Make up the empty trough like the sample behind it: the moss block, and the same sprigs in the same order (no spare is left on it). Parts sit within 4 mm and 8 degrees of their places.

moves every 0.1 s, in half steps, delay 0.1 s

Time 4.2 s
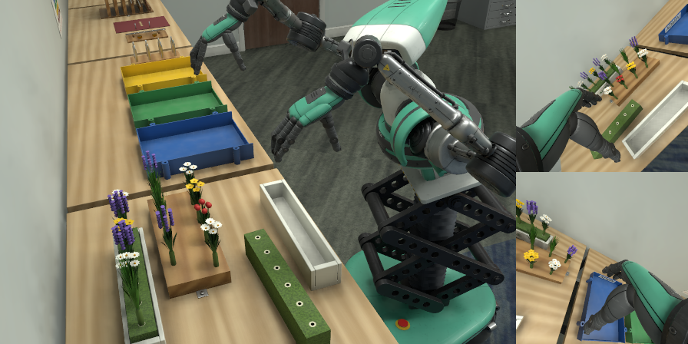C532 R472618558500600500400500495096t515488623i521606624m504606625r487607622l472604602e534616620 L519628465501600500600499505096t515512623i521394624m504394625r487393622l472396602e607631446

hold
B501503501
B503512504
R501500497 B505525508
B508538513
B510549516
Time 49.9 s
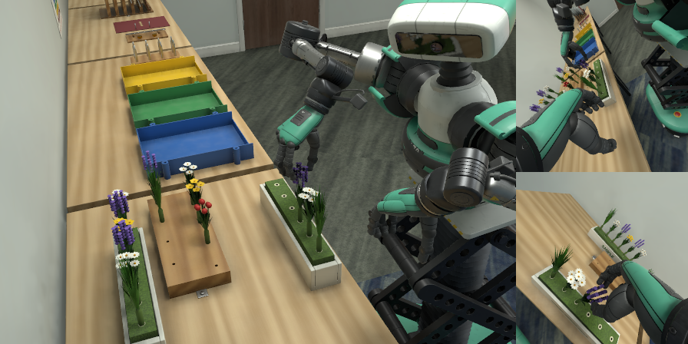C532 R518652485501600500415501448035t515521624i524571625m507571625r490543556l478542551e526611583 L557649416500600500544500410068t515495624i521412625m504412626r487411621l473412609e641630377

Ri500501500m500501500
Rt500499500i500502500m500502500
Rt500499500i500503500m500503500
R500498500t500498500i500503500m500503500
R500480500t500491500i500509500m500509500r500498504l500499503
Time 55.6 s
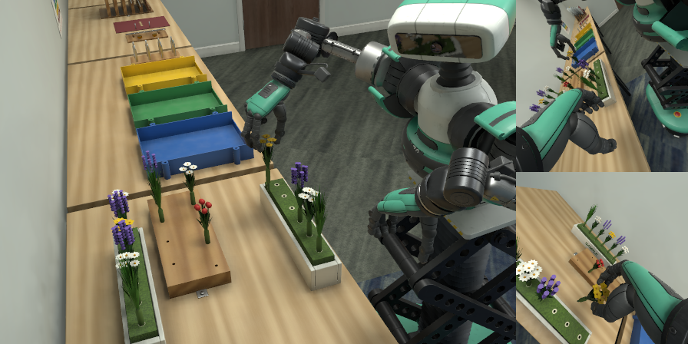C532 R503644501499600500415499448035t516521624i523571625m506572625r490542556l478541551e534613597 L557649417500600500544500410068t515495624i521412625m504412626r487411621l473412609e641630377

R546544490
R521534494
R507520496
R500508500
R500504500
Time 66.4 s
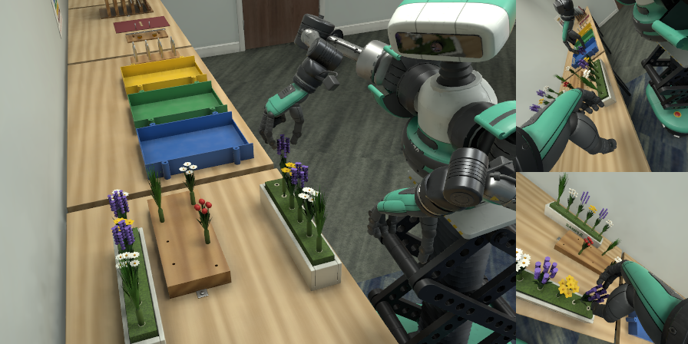C532 R510649512500600501402500480034t516521624i524570625m506570625r490543556l478542551e538613602 L557649416500600500544500410068t515495624i521412625m504412626r487411621l473412609e641630377

R498516496
R499510498
R501506497
R502504499
hold
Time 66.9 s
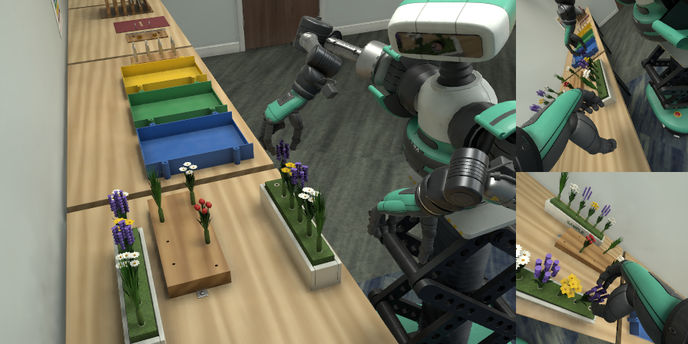C532 R510653512501600502402501480033t516521624i524570625m506570625r490543556l478542551e537613601 L557649416499600500544500410068t515495624i521412625m504412626r487411621l473412609e641630377

L500500500
Rt500509499i499495499m500495499
R501504502t500503500i500498500m500498500
R501506502t500499500i500501500m500501500
Rt500499500i500502500m500502500
Rt500499500i500502500m500502500
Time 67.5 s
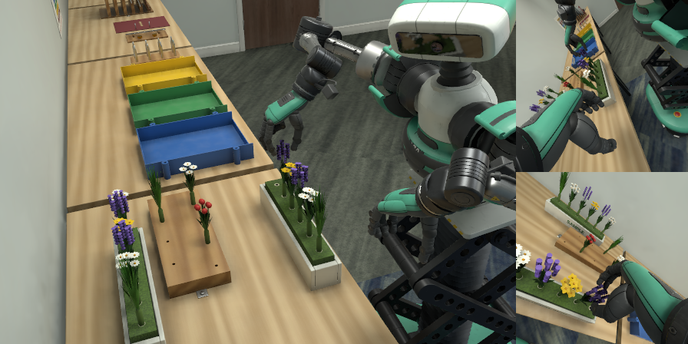C532 R510653512501600502402501480037t515519624i524571625m506571625r490543556l478542551e537614601 L557649416500600500544500410068t515495624i521412625m504412626r487411621l473412609e642630377

R500500500t500498500i500503500m500502500
R500496500t500495500i500507500m500507500r500499501l500499501
R500478500t500489500i500512500m500513500r500497503
R498458501i500511500r500498506l501498505
R489438505t500495500r500499504l501499504
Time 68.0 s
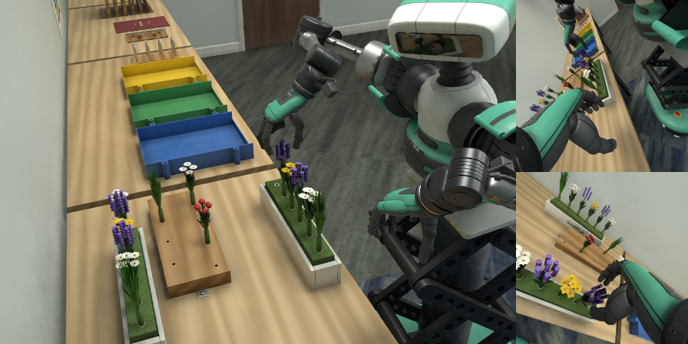C532 R510651512501600502402501480055t515511624i524581625m506582625r490540558l478541552e537613601 L557649417500600500544500410068t515495624i521412625m504412626r487411621l473412609e642630377

R474430511500498500500r500500503
R450438521500496500500r500500502l501499503
R429460527500494500500r500500502
R409486532500492500500r500500502l500499503
R401508530500490500500r500500502e505514511
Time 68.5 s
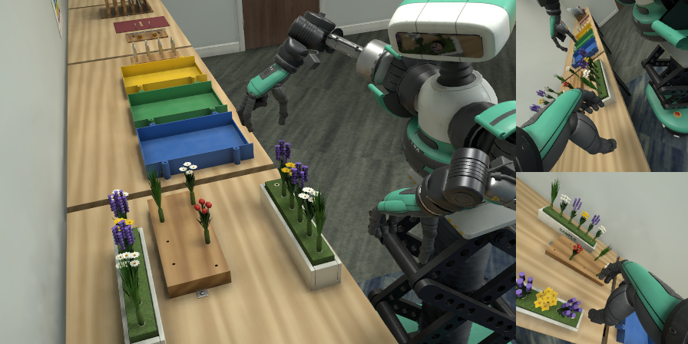C532 R498637516501600502403501477062t515509624i524585625m506585625r490540563l479539558e538611601 L557649416499600500544500410068t515495624i521412625m504412626r487411621l473412609e642630377

R397524527500490500500r500500502
R399532522498488501500r500500502l500501501
R401540516498486501500
R403548511499484503500
R403554504499482503500
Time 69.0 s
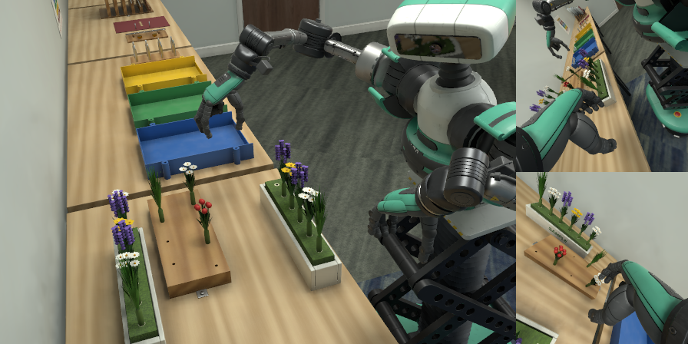C532 R475643522501600502405502468062t515509624i524585625m506585625r490540566l478539559e537615601 L557649416499600500544500410068t515495624i521412625m504412626r487411621l473412609e641630377

R410560498499480503500
R421572495496478502500
R435580495496478502500
R458578497498484501500
R481566498499490503500e496518496
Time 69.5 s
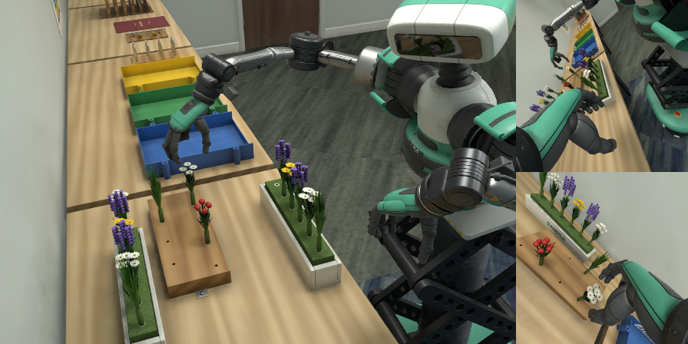C532 R452662522501600500413501450062t515509624i524585625m506585625r490540566l478539560e531622595 L557649416499600500544500410068t515495624i521412625m504412626r487411621l473412609e641630377

R496544500
R500522500
R502510499
R501504497
R500502500
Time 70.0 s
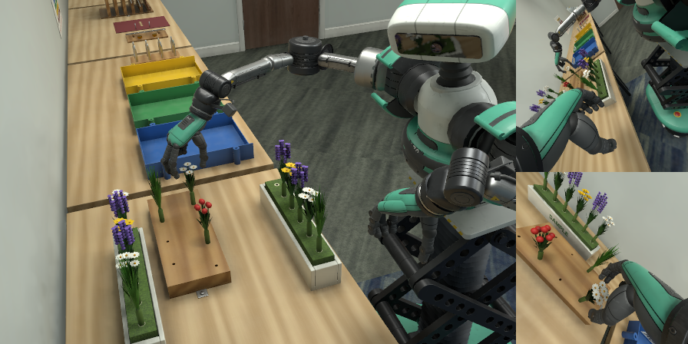C532 R450670522500600500415500448062t515509624i524585625m506585625r490540566l478539560e530625595 L557649417499600500544500410068t515495624i521412625m504412626r487411621l473412609e641630377

hold
hold
hold
R501500502t500505500i500495500m500495500
R502502504
Rt500505500i500495500m500495500
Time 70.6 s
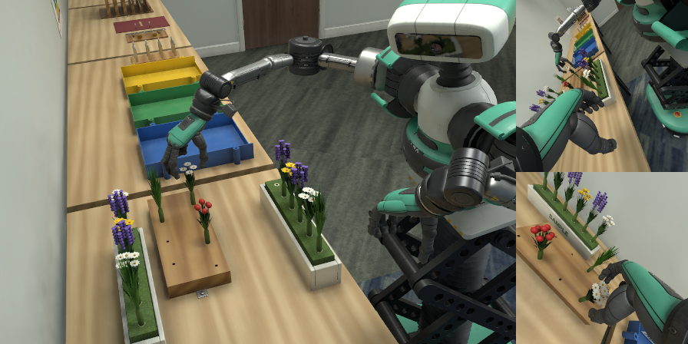C532 R450670522500600500415500448057t515511624i524583625m506583625r490540566l478539560e531625595 L557649416500600500544500410068t515495624i521412625m504412626r487411621l473412609e641630377

Rt500504500i500495500m500495500
Rt500504500i500495500m500495500
Rt500504500i500495500m500495500
Rt500504500i500495500m500495500
Rt500504500i500495500m500495500
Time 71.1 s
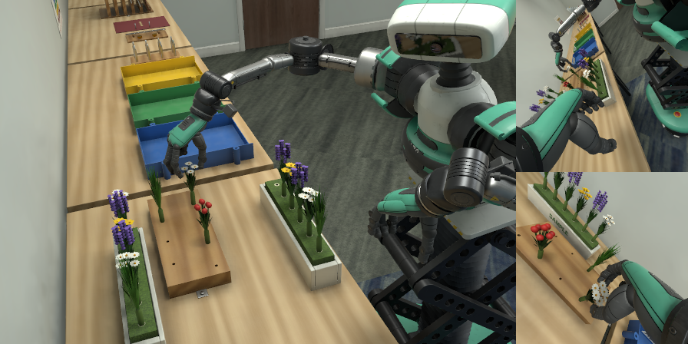C532 R451671522500600500415500448044t515517624i524576625m506575625r490540566l478539560e531626595 L557649416500600500544500410068t515495624i521412625m504412626r487411621l473412609e641630377

Rt500499500i500499500m501500500
Rt500505499i500498499m500499499r500500499l501500499
Rt501511498i500497499m500497498r500500497l501500497
R500496500t501514498i499495499m500494498
R500480500i499494499r500500497l501500497
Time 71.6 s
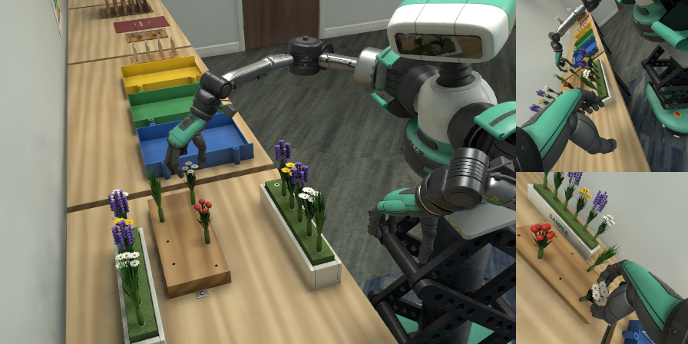C532 R451671522500600500415500448041t515518624i524574625m506574625r490540564l479539558e531626595 L557649416500600500544500410068t515495624i521412625m504412626r487411621l473412609e641630377

R502458499i499493499m500494499r500500497l501500498
R509440500i499492499m500493499l500500498
R521432501r500500497l500500498
R545428504t500511498i500494499l500500498
R569430508m500495499r500501497l500501498
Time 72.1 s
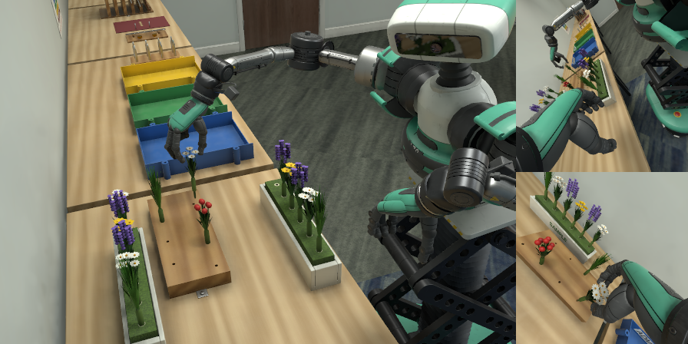C532 R452660522499600500415499448038t515520624i523572625m506572625r490540561l479539555e531622596 L557649416500600500544500410068t515495624i521412625m504412626r487411621l473412609e641630377

R589440511
R597450514
R602462516t501513498i499494499m499494498r500501498l500501498
R606470514e547492544
R609482512e548492543
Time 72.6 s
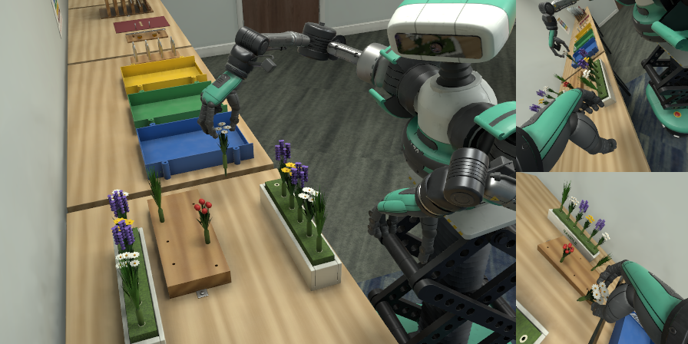C532 R476645525499600500415499448036t515521624i524572625m506571625r490541557l478541552e541619606 L557649417500600500544500410068t515495624i521412625m504412626r487411621l473412609e641630377

R608492510i499493499m500494499r499502499
R607512504
R598526500
R573540494
R546544493
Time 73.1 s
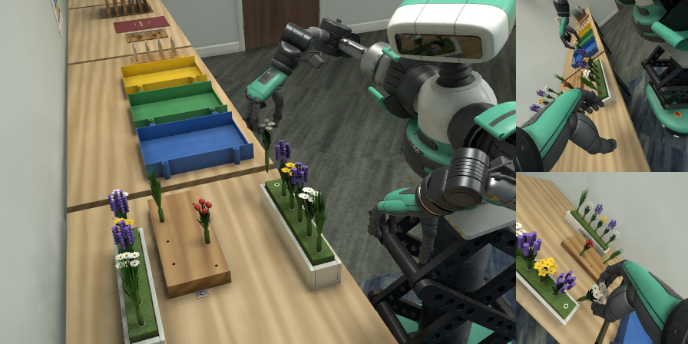C532 R503646526499600500415499448035t515522624i523571625m506571625r490543556l478541551e553620616 L557649417500600500544500410068t515495624i521412625m504412626r487411621l473412609e641630377

R521534494
R508520498
R502510499
R500504500
hold
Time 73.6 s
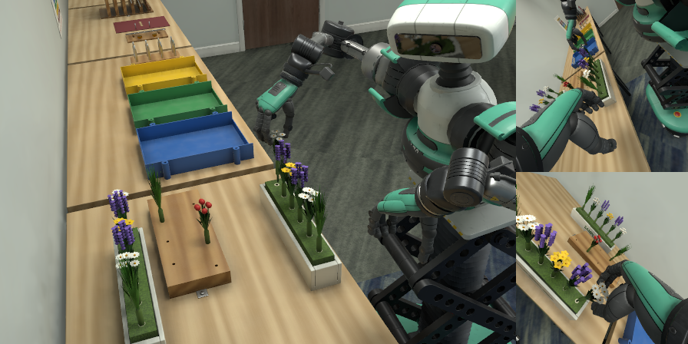C532 R507653525500600500415500448034t515522624i523571625m506570625r490543556l478541551e555622617 L557649417500600500544500410068t515495624i521412625m504412626r487411621l473412609e641630377

R500500500
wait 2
R496502502
R495504503
R496510504
R499516503
R500522500
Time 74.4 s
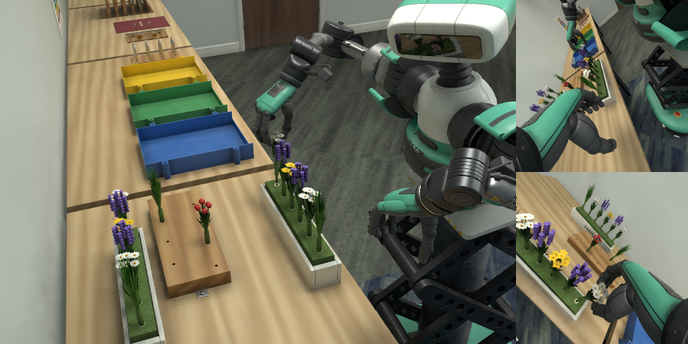C532 R506653526500600500415500448034t515522624i523571625m506570625r490543556l478541551e556622618 L557649416500600500544500410068t515495624i521412625m504412626r487411621l473412609e641630377

R501524497
R498522496503502501500
R500520496
R501516497503500501500
R500510500
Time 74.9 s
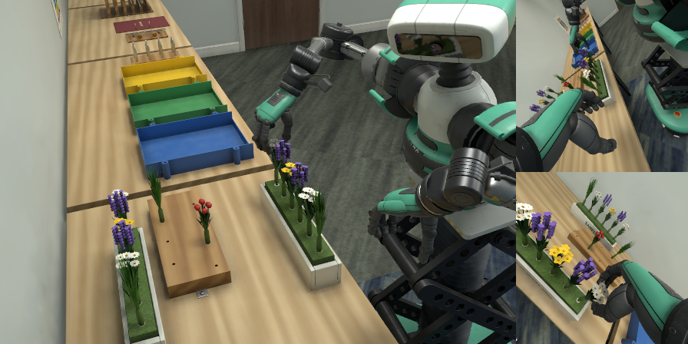C532 R506659525500600501414500449034t515522624i523571625m506570625r490543556l478541551e555624617 L557649416500600500544500410068t515495624i521412625m504412626r487411621l473412609e641630377

R500504500502500499500
hold
hold
hold
R500500500t501506499i500497499m500497499
R500502500t501500500i500499500m500499500
